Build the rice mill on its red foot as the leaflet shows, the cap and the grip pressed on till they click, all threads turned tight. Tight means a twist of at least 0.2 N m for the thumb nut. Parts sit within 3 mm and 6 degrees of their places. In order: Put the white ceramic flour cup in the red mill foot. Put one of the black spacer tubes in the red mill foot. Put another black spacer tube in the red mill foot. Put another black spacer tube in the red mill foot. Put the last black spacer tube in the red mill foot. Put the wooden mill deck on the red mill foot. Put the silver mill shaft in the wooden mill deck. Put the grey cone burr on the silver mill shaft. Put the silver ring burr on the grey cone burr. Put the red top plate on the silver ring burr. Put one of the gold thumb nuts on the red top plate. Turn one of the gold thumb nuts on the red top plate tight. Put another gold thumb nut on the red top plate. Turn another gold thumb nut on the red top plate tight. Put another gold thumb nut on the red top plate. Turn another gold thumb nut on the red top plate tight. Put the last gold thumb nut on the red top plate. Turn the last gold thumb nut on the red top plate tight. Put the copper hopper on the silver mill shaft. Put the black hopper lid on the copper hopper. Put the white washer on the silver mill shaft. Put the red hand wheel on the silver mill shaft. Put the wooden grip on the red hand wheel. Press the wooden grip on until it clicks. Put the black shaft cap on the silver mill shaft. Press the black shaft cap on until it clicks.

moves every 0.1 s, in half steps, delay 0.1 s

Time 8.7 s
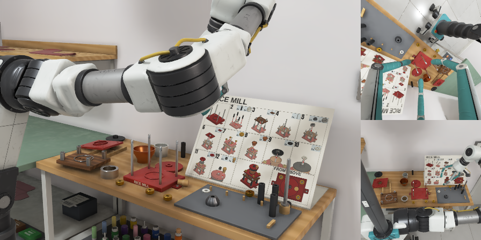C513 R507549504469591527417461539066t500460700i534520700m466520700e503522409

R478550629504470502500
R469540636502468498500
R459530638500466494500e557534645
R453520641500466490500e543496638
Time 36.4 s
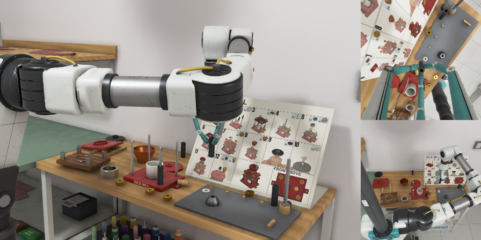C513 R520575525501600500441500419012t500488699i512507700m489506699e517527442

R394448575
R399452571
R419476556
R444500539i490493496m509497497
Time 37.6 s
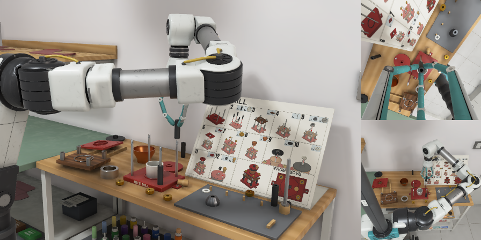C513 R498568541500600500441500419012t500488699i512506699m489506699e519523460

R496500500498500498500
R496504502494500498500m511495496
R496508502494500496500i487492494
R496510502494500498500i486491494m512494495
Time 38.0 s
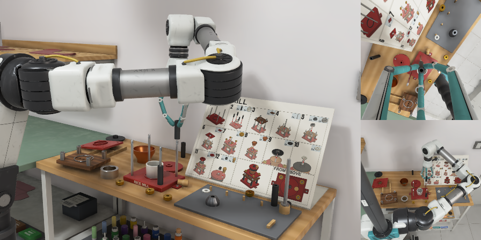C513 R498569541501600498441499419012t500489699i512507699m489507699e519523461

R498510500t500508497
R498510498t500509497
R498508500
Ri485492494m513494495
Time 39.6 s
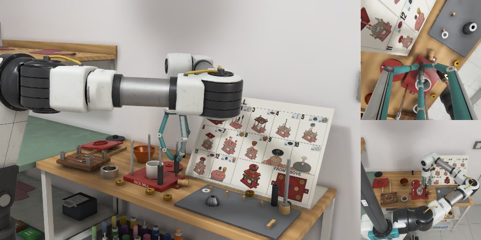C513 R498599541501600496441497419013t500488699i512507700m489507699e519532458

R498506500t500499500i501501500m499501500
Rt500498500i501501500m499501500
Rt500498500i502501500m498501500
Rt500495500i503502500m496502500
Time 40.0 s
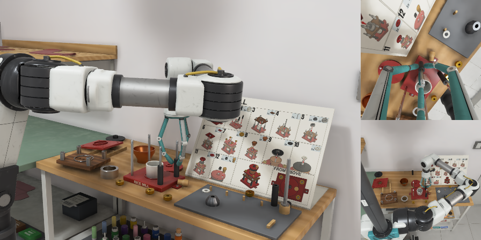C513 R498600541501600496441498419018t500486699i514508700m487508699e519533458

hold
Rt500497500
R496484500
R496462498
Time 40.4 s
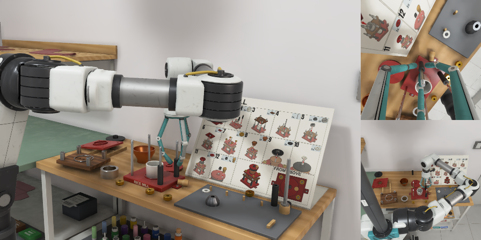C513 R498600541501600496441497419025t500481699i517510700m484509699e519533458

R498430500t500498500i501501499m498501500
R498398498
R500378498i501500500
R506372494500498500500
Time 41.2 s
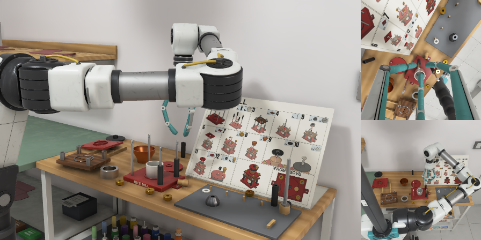C513 R506575536501600497446498416029t500479699i518510699m482510699e519526454

R608524421502476500500
R608528423502476500500
R608528423502476500500
R608528423502474500500
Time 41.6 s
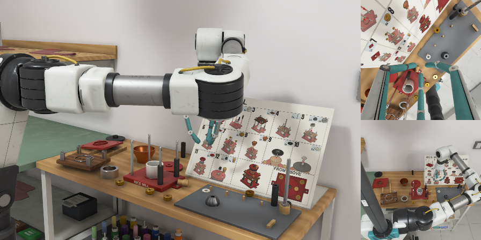C513 R524580524501600498458499409029t500479699i518510699m482510699e516528439

R608526423502474500500
R608526423502474500500
R608526423500476500500
R608526423502476498500
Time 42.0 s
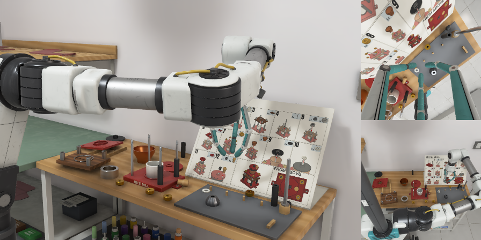C513 R542584512500600499471499404029t500479699i518510699m482510699e513529430

R608526423502476498500
R606528423502476498500
R595524431500478500500
R575522444500482500500
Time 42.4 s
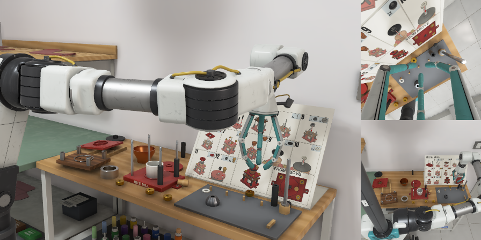C513 R560589500500600500484500401029t500479699i518510699m482510699e512530425

R550514463500488498500
R525506479
R508500492500496498500
hold
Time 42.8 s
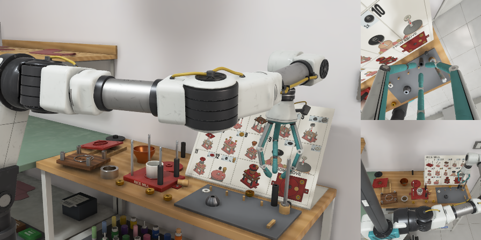C513 R567591495500600500490500401029t500479699i518510699m482510699e511530425

hold
hold
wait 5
R496520500
R496542500
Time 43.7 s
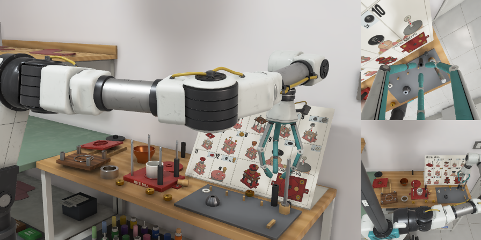C513 R567591495500600500490500400029t500479699i518510699m482510699e511530425

R496560498
R496558498
R496540498
hold
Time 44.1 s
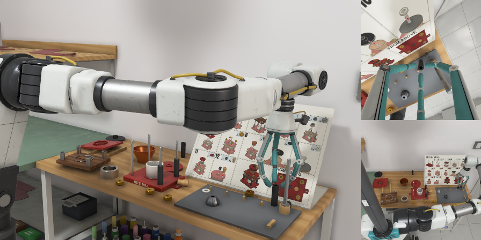C513 R567600495500600500490500400029t500479699i518510699m482510699e511531424

hold
Rt500502500i498499500m502499500
Rt500504500i496498500m504498500
Rt500504500i496498500m504498500
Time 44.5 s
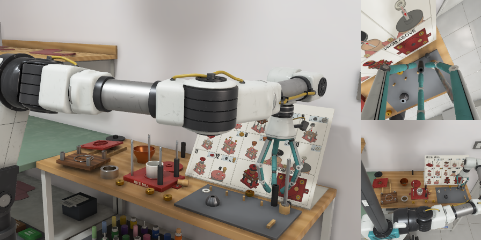C513 R567602495500600500490500400026t500481699i517510699m483510699e511531424

Rt500504500i496498500m504498500
Rt500504500i496497500m504498500
Rt500504500i496497500m504498500
Rt500504500i496497500m504497500
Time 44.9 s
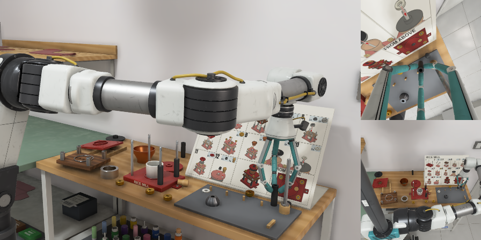C513 R567602495500600500490500400016t500485699i512507700m488508699e511531424

Rt500502499i496498498m503498498
Rt500506497i491495496m508495496
Rt500511496i486492494m513492494
Rm513492495
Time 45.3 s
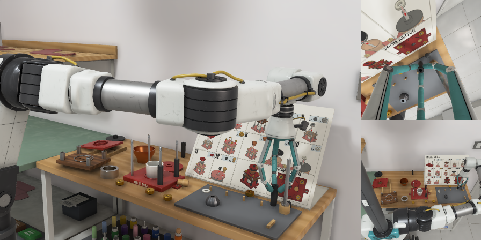C513 R567602495500600500490500400013t500487699i511506699m489507699e511531424

Rm513492495
Rm514492495
Rt500509497
hold
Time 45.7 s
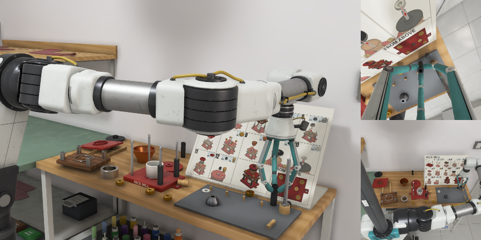C513 R567602495500600500490500400012t500488699i510506699m489507699e511531424

hold
R490476504
R479454513
R452438532
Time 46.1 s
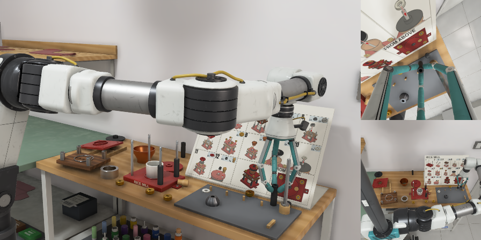C513 R566601495500600500490500400012t500487699i510506699m489507699e511531424

R424436550
R403440565
R393442569
R392444573
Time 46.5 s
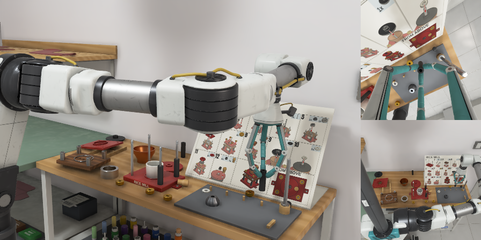C513 R555591503500600500490500400012t500487699i510506699m489507699e512530426

R389446572
R390446574
R390446574i486494495
R390446574e519492555
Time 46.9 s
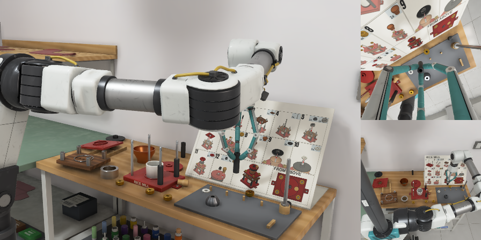C513 R538583515500600500490500400012t500487699i510506699m489507699e514530432

R389446572
R389446572
R389446572
R390448574
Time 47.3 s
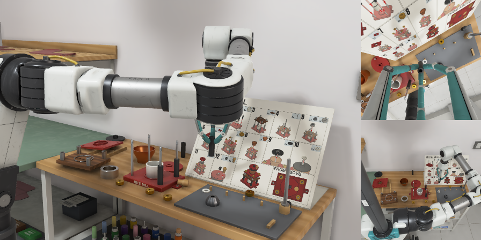C513 R520575527500600500490500400012t500488699i510506699m489507699e517528444

R390450574
R388458576e509476592
R386466576e504466588
R384476576e498452590
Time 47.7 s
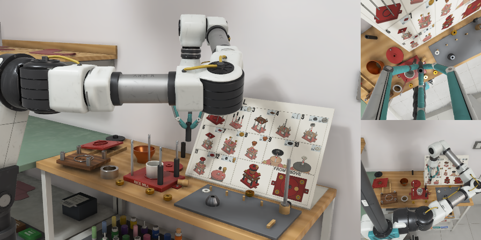C513 R503567539500600500490500400012t500488699i510506699m489507699e519525460

R382482578e495460594
R384488578i487492494e491456593
R390494574e486462591
R413508556e487474567
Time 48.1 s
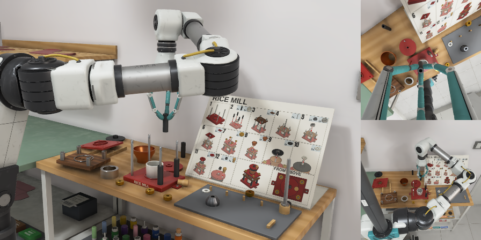C513 R484565551500600500490500400012t500487699i510506699m489507699e517517476

R440520537
R469522518
hold
hold
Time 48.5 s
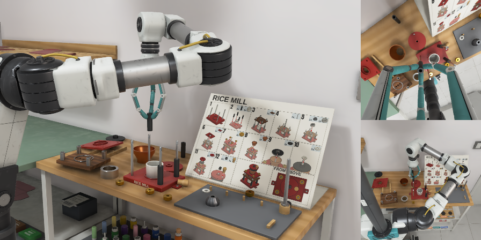C513 R475568558500600500490500401012t500487699i510506699m489507699e516516482

hold
hold
hold
R498502500500502502500
R498508500498502504500i487494495m514491494
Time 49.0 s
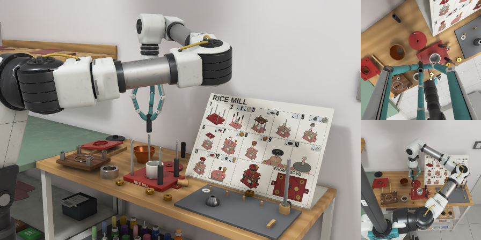C513 R475568558500600500490500401012t500487699i510506699m489507699e516516482

R500512500
R500512500498500502500
R498510500
R496510498
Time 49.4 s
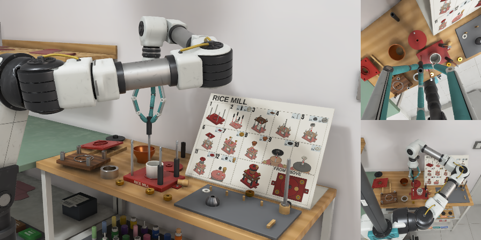C513 R475571558498600499489499401012t500487699i510506699m489506699e516518482

hold
hold
R498500500
hold
hold
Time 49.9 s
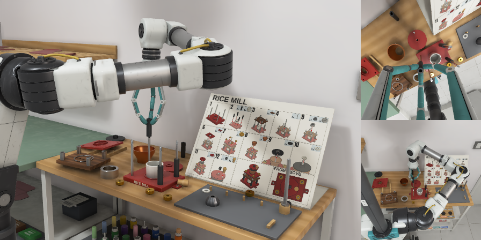C513 R475572558498600499489499401012t500487699i510506699m489506699e516518482

hold
R496518498
R496542498
R496572498
R498594500
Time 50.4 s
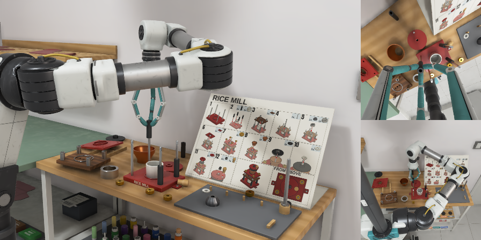C513 R475576558498600499489499401012t500487699i510506699m489506699e517521481

R496606500i488493495m515493494
R496608500
R496592500
R498570500t500507498i490495497m511493496e502524492
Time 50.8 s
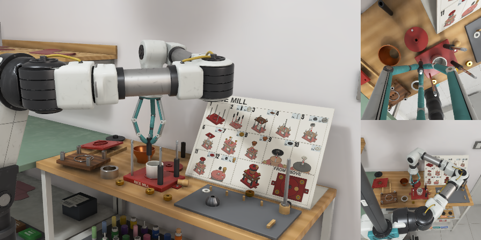C513 R475593558498600499489499401012t500488699i511506699m489507699e517528481

R498542498t500502499i496498499m503498499
R498522498t500499500i500501500m499500500
R496508500500500500500t500499500i501501500m499501500
Rt500498500i501501500m499501500
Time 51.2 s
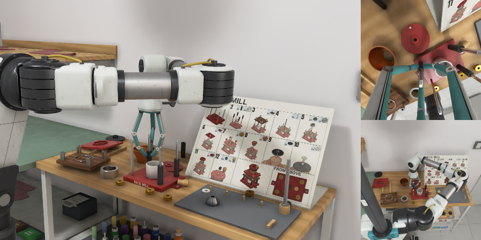C513 R475600558498600499489499401015t500486699i512507700m488508699e518530480

Rt500498500i502501500m498501500
Rt500497500i503501500m497501500
Ri503501500
Rt500498500i503501500
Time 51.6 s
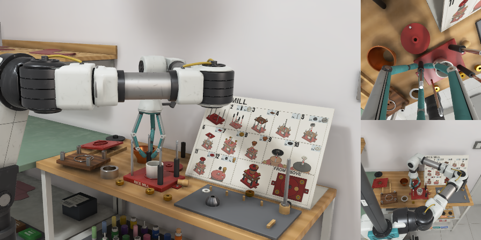C513 R475600558498600499489499401021t500483699i514508700m485509699e518530480

R498484498m499500500
R498464498t500499501i501501500
R498432498t500497501i502501500m498501500
R496402500m498501500
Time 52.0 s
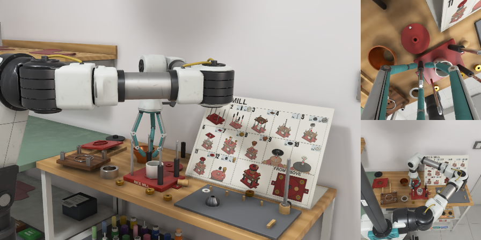C513 R475599558498600499489499401024t500482699i516509700m484509699e518529480

R498380502i501501500
R498372504500502500500
R511396519502520498500
R528444547504550498500
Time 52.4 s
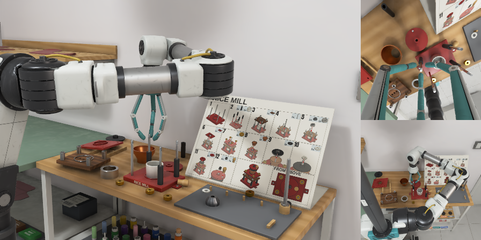C513 R475580558498600499489499401029t500479700i518510700m482510700e517521482

R546492572508576496500e493490526
R556526587510592496500e493498528
R561540593512598495500e492508536
R561544595514600495500e492514536
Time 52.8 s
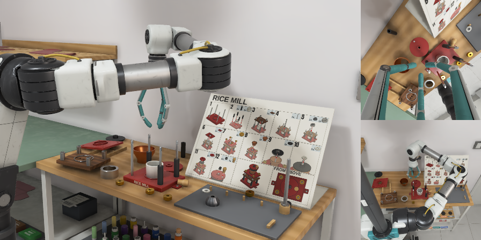C513 R483578570500600503451503413029t500479700i518510700m482510700e515520487

R561546595514594495500e488518547
R561546597512586495500e485514553
R561546597510566496500
R563546599
